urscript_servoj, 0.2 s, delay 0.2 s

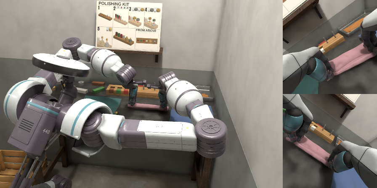R joints -25 103 79 129 81 -60 32, 672 -271 854, 5 2 -100, 91 41 6, 0, tips 23 66 149, 29 83 153, 6 75 154. L joints 152 17 -94 121 78 -105 126, 623 -91 852, 0 1 -100, -91 -42 0, 0, tips 21 -49 153, 29 -64 154, 6 -60 154. Torso joints 167. Base. Camera -586 -866 1582, 78 46 -43, 52 -85 3
servoj([-0.4367, 1.8063, 1.3843, 2.2452, 1.4125, -1.0544, 0.5633]) # right
rq_move(255) # right
set_thumb([0.023, 0.066, 0.149]) # right
set_index([0.029, 0.083, 0.153]) # right
set_middle([0.006, 0.075, 0.154]) # right
servoj([2.6570, 0.2895, -1.6417, 2.1125, 1.3617, -1.8273, 2.1956]) # left
rq_move(255) # left
set_thumb([0.021, -0.049, 0.153]) # left
set_index([0.029, -0.064, 0.154]) # left
set_middle([0.006, -0.060, 0.154]) # left
set_torso([0.167])
set_base([0.000, 0.000, 0.0000])

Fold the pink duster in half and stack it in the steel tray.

servoj([-0.4192, 1.8101, 1.3902, 2.2407, 1.4327, -1.0692, 0.5590]) # right
set_thumb([0.023, 0.075, 0.145]) # right
set_index([0.029, 0.076, 0.151]) # right
set_middle([0.006, 0.070, 0.152]) # right
servoj([2.6677, 0.2924, -1.6260, 2.1086, 1.3771, -1.8363, 2.1856]) # left
set_thumb([0.023, -0.070, 0.145]) # left
set_index([0.029, -0.051, 0.149]) # left
set_middle([0.007, -0.055, 0.151]) # left
